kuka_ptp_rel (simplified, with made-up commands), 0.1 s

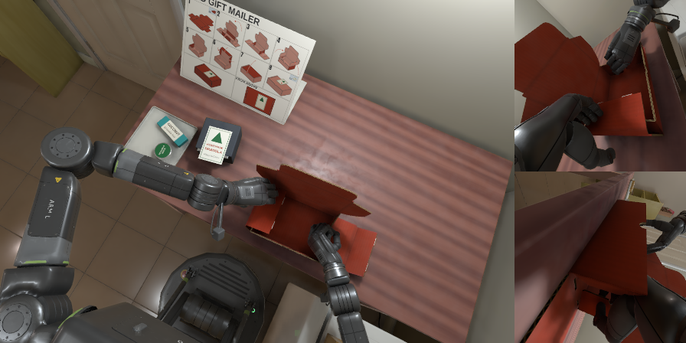R joints 7 61 -33 113 44 -11 -65, 474 -252 929, 90 -8 -42, 9 100 0, 0, tips 15 36 106, 19 50 108, 7 45 63, -10 43 56, -22 41 51. L joints 87 30 -104 109 49 -40 39, 439 -28 971, 16 -6 -99, -51 85 -13, 58, tips 15 -11 124, 22 -85 125, 4 -83 125, -12 -83 121, -28 -85 109. Torso joints 369. Base. Camera 273 -99 1870, 26 12 -96, 44 -90 1

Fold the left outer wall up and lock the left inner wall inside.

R: PTP_REL {A1 0.01, A2 -0.05, A3 0.02, A4 0.01, A5 -0.04, A6 -0.07, A7 0.00}
R: GRIP(0.5)
L: PTP_REL {A1 0.00, A2 0.05, A3 -0.01, A4 0.01, A5 0.01, A6 0.04, A7 -0.03}
L: GRIP(56.0)
L: SET_index({index_x -0.3, index_y 1.8, index_z 0.9})
